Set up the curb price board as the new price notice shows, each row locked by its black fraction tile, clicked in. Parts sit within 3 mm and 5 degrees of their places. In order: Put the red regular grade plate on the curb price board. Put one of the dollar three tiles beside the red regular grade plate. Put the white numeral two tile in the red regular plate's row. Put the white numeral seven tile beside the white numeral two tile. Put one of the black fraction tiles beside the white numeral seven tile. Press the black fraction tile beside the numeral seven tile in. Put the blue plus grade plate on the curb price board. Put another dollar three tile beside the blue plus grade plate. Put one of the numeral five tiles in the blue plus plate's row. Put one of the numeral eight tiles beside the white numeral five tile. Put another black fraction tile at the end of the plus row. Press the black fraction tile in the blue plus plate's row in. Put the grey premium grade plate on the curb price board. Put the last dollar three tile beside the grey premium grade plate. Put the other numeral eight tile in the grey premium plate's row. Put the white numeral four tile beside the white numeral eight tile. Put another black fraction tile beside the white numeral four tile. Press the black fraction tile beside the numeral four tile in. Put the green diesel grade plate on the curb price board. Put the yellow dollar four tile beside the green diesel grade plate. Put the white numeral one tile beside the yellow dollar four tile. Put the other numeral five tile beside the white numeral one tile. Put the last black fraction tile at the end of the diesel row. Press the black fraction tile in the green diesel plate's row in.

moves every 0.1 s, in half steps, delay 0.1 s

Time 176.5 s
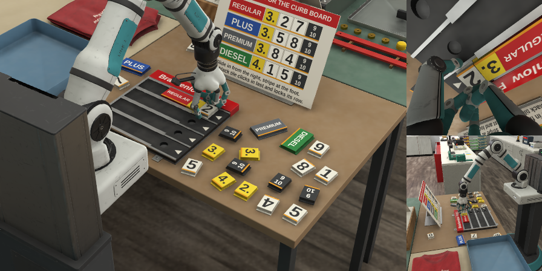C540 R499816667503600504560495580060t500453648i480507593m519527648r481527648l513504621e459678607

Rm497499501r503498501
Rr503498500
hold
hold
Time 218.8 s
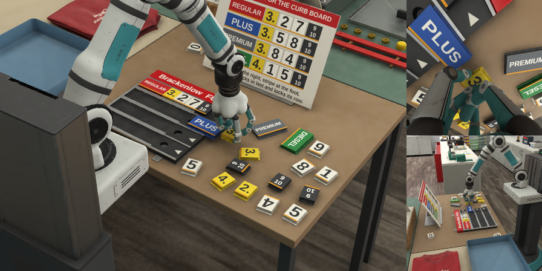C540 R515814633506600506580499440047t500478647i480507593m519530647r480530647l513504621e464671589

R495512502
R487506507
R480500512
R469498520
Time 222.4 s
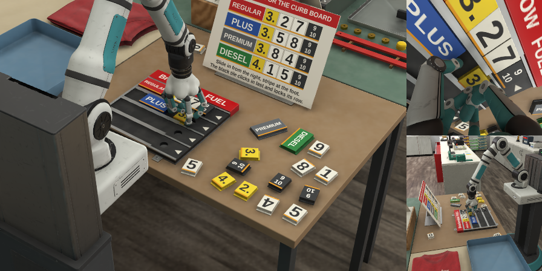C540 R480817658502600500581498441063t500452648i480507593m520529647r479529647l513504621e450673604

Rt500510499
Rt500508498
Rt500502498
R501488498t500495498
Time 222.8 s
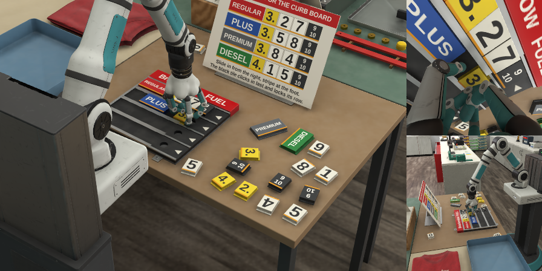C540 R480818658502600500581498441056t500463647i480507593m520529647r479528647l513504621e450673604

R502472496t500491500
R506462489t500494501
R514460478t500498501
R536468453t500501500
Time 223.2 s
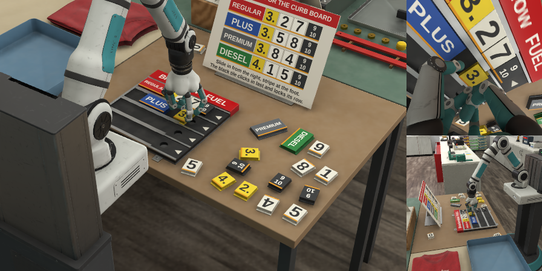C540 R481812657502600500581498441061t500455647i480507593m520529647r479528647l513504621e449669599

R555478429t500502500
R568486412501502503500
R572486404
R574488401
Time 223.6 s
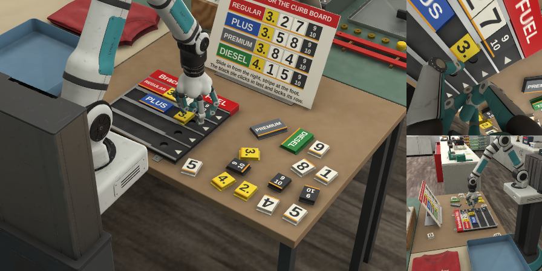C540 R493807641501600501580500440060t500457647i480507593m520529647r479528647l513504621e453665589

R575490399
R577492400
R577492400
R577494400500502500500
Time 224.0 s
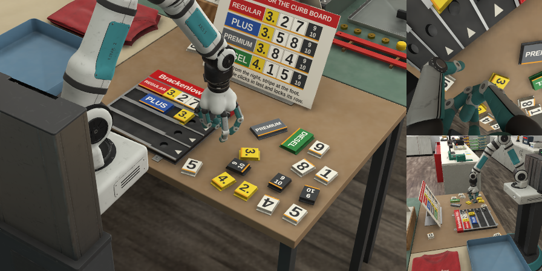C540 R509806619501600501580500440059t500457647i480507593m520529647r479528647l513504621e458664579

R574498401
R574502401
R575502399
R577504400497500501500
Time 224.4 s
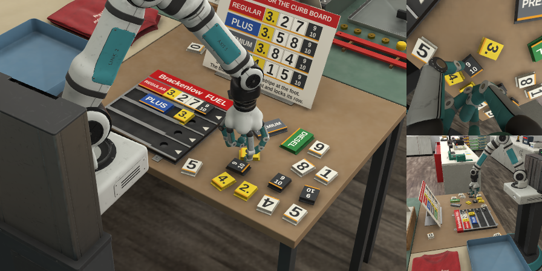C540 R524805601500600502580501440059t500457647i480507593m520529647r479528647l513504621e464665573

R576506402
R576510402
R574512401500502500500
R571516406
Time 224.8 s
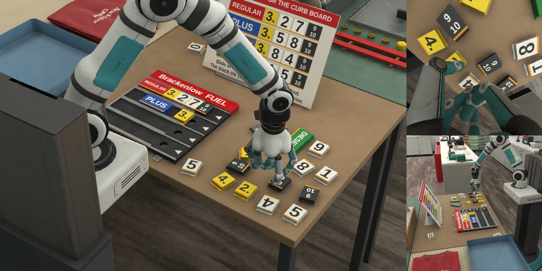C540 R540807579499600501580501440059t500457647i480507593m520529647r479528647l513504621e473669565

R564520416
R549522435
R531522458498500499500
R513518480
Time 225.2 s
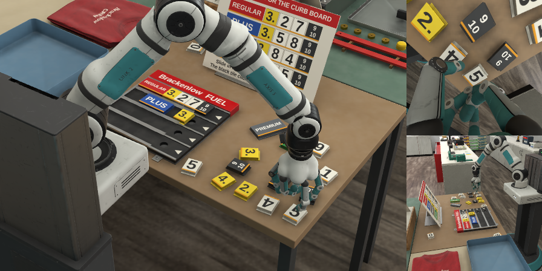C540 R555812560499600502579502439059t500457647i480507593m520529647r479528647l513504621e485677557

R504512493
hold
hold
R497498501
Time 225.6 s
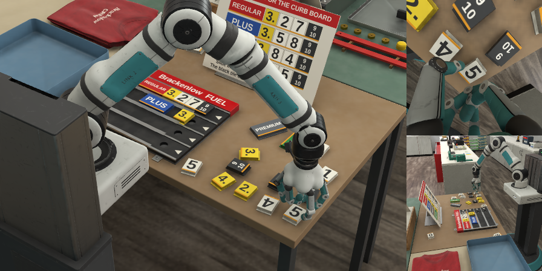C540 R556815558499600501579502439059t500457647i480507593m520529647r479528647l513504621e486679556

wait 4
R497498501
hold
hold
hold
R496508498
